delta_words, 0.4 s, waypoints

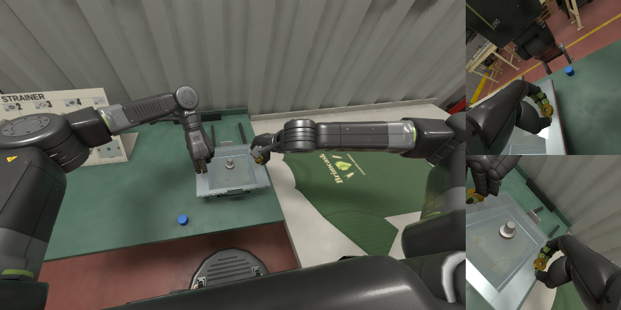R 100 449 350, 0 100 0, -40 1 91, 20, tips 16 30 124, 24 66 125, 7 64 125, -10 43 56, -22 42 51. L -115 448 317, 1 100 0, -40 0 92, 21, tips 14 -27 124, 24 -64 125, 6 -63 125, -10 -43 56, -22 -42 51. Base. Head -9 49. Camera 555, 0 77 63, 100 0 0

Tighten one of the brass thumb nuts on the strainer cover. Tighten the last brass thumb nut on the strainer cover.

R right 1 near 1 cw 30 open 2t500498500i500502500m500501500r500500500l501499501 L left 1 cw 30 open 2t500502500i500499500m500499500r500500500l500500500 B500500500
